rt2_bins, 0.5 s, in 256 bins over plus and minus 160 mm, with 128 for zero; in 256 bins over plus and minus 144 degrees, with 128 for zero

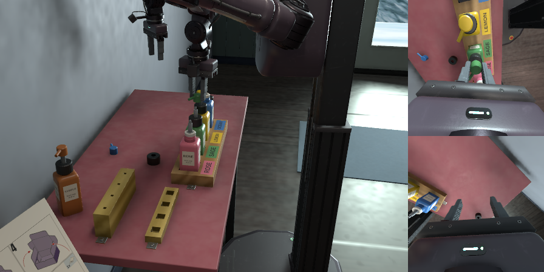R 501 -298 247, 0 0 -100, 58 -81 0, 66. L 317 55 223, 0 0 -100, -94 34 0, 25. Base. Camera 227 1405 762, 5 -89 -45, -100 -6 1

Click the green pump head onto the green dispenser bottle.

0 128 128 128 128 128 128 102 131 135 126 128 128 128 223 128 128 128
